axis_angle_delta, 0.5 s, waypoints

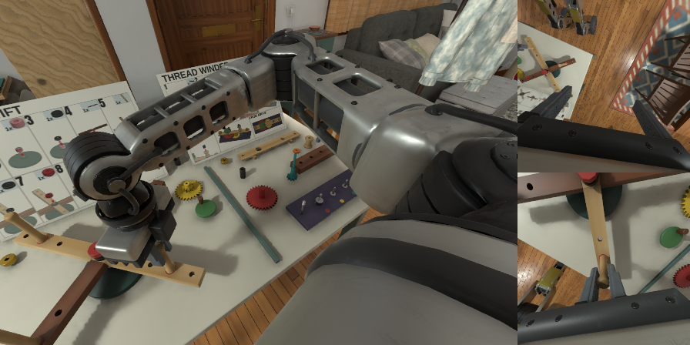R 349 -62 135, 0 0 -100, 61 -79 0, 17. L 340 405 546, 0 0 -100, 0 100 0, 110. Base. Head -45 44. Camera 98 -58 505, 51 -51 -69, -71 -71 0

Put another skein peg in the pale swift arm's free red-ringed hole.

right position: 0.0 0.0 0.0; rotation: -0.64 0.77 -0.03 0.1; gripper: 3.0
left position: 0.0 0.0 0.0
base: 0.0 0.0 0.0
head: 0.2 0.0
